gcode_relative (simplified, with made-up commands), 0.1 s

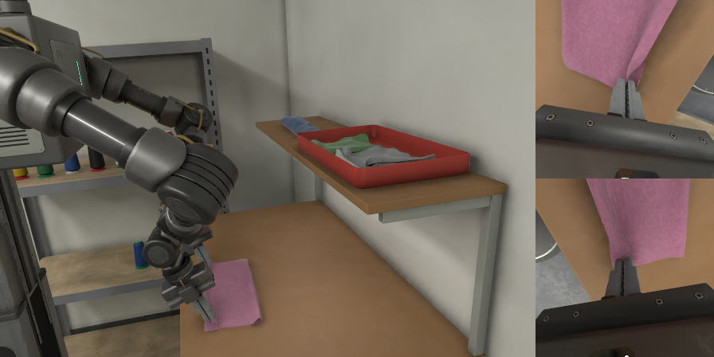R 360 -174 29, 36 0 -93, 93 -2 36, 2. L 377 79 28, 34 -1 -94, -94 1 -34, 2. Base. Camera 358 -959 592, 20 93 -30, 97 -23 -7

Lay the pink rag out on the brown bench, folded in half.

T1 G91 G1 X-0.3 Y-0.2 Z-0.4 A0.0 B0.0 C0.0 S3.5
T2 G91 G1 X-0.1 Y-0.2 Z-0.5 A0.0 B0.0 C0.0 S5.0
